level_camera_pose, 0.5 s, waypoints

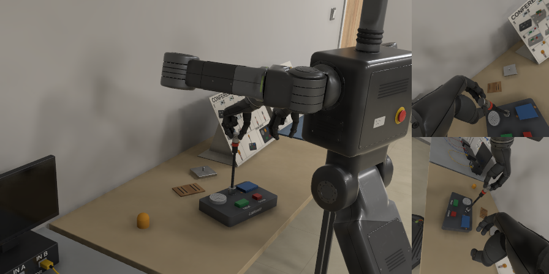R 298 576 1580, 0 100 0, -96 0 -29, 40, tips 15 19 124, 24 74 125, 6 74 126, -10 40 66, -21 39 59. L 123 542 1471, -2 100 2, 84 3 -55, 13, tips 15 -32 124, 24 -61 125, 6 -59 126, -10 -43 56, -22 -42 51. Base. Camera 799, 2 35 94, 100 -5 0
R574644645500600500404500471040t500500500i500500500m500500500r500500500l500500500 L531636618498600502584503445013t500500500i500500500m500500500r500500500l500500500 B500500500

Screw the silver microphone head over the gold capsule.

R575644645500600500404500471040t500499500r500500499l501500499 L531636618499600502569503427000t500484495i499507498m500508496r500501500l501500500
